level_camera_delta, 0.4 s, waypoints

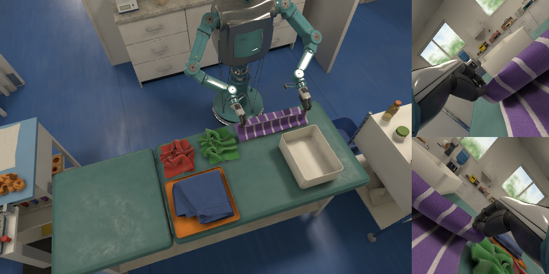R 132 1449 1018, 15 85 -50, 24 -52 -82, 0, tips 14 51 120, 23 47 122, 3 58 126. L 541 1457 1127, 15 85 -51, -24 53 81, 0, tips 15 -44 123, 21 -58 126, 3 -54 124. Base. Camera 2253, -6 84 54, 100 7 0

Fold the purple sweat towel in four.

R492523528486500496500t505517490i496490494m502489494 L493520526486500495500t504474486i498522489m501508496 B500500500
